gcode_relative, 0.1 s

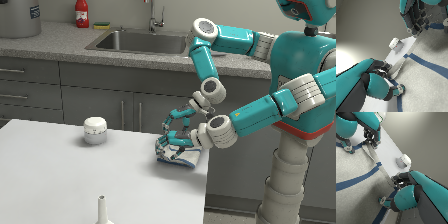R 425 -114 946, 25 1 -97, 83 -51 20, 29, tips 10 12 82, 14 51 83, 2 51 83, -9 49 81, -18 53 72. L 501 -48 947, 27 -36 -89, -55 71 -45, 29, tips 10 -12 82, 14 -51 82, 3 -50 83, -9 -49 81, -19 -50 73. Camera 996 592 1452, -55 -71 -43, -80 60 4

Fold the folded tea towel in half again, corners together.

T1 G91 G1 X1.6 Y-0.7 Z0.3 A0.0 B0.0 C0.0 S30.3
T2 G91 G1 X1.2 Y-1.4 Z1.4 A0.0 B0.0 C0.0 S30.6
